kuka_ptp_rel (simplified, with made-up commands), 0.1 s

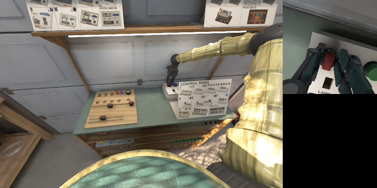R joints 125 41 28 86 -57 -59 25, 823 -422 956, 0 1 -100, -7 -100 -1, 30. Torso joints 667. Base. Head -10 44. Camera 131 -15 1519, 71 -12 -69, -17 -98 0

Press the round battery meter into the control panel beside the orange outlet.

PTP_REL {A1 0.48, A2 0.02, A3 -0.07, A4 0.15, A5 0.14, A6 -0.30, A7 -0.01}
